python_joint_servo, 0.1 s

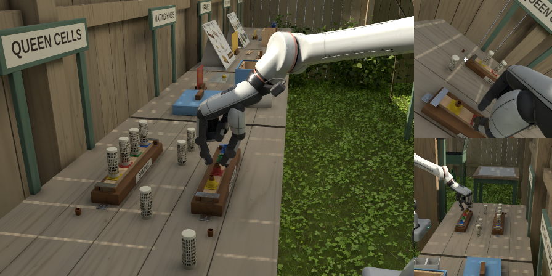R joints 25 -13 116 14 51 -57, 541 -125 91, 7 1 -100, 100 7 7, 6, tips 21 48 177, 22 86 179, 9 64 94, -15 59 84, -31 57 77. Torso joints 301. Camera 365 719 471, 21 -91 -36, -97 -23 0
arm.servo_j([0.444, -0.228, 2.021, 0.253, 0.891, -0.998])
arm.gripper.move(0.006)
arm.move_thumb(0.021, 0.048, 0.177)
arm.move_index(0.022, 0.086, 0.179)
arm.move_middle(0.009, 0.064, 0.094)
arm.move_ring(-0.015, 0.059, 0.084)
arm.move_little(-0.031, 0.057, 0.077)
torso.move(0.301)

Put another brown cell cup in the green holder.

arm.servo_j([0.361, -0.271, 2.035, 0.228, 0.938, -1.009])
arm.gripper.move(0.005)
arm.move_index(0.022, 0.085, 0.179)
arm.move_middle(0.008, 0.062, 0.102)
arm.move_ring(-0.015, 0.058, 0.092)
arm.move_little(-0.031, 0.057, 0.082)
